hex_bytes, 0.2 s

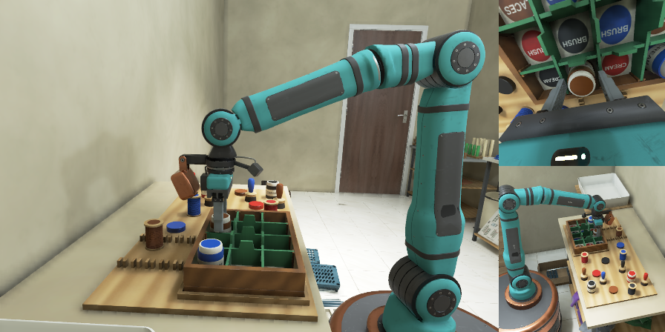R -61 280 687, 0 100 0, -4 0 -100, 60. Camera 366, 1 21 98, 100 -3 0

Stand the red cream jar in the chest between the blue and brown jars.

8008037AA800800800741
